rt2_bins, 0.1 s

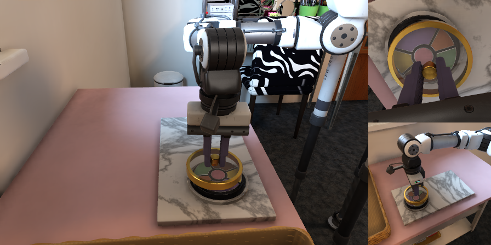R 610 294 72, -1 0 -100, 100 -10 -1, 19. Base. Camera 698 718 413, -5 -86 -51, -100 6 0

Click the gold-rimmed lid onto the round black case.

0 127 128 128 128 128 128 235 128 128 128
